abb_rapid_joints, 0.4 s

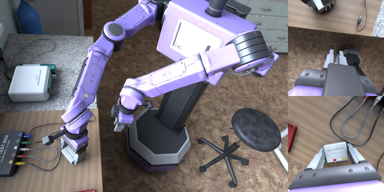R joints 84 4 71 36 73 76 16, 697 -105 818, 21 -2 -98, -8 -100 0, 71. L joints 124 -7 37 85 -27 -46 23, 521 -38 878, 12 -12 -98, -70 -71 0, 18. Torso joints 729. Camera 853 205 1548, -59 -30 -75, -61 77 17
T_ROB_R: MoveAbsJ [84.4,4.5,71.2,35.9,73.4,75.8,16.4], vmax, fine, tool0;
T_ROB_R: g_MoveTo 71.1;
T_ROB_L: MoveAbsJ [123.6,-6.9,37.4,84.8,-26.9,-46.1,22.7], vmax, fine, tool0;
T_ROB_L: g_MoveTo 18.0;
Set_torso [728.5];

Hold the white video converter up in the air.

T_ROB_R: MoveAbsJ [84.8,5.4,71.6,37.2,73.6,75.6,16.8], vmax, fine, tool0;
T_ROB_R: g_MoveTo 54.8;
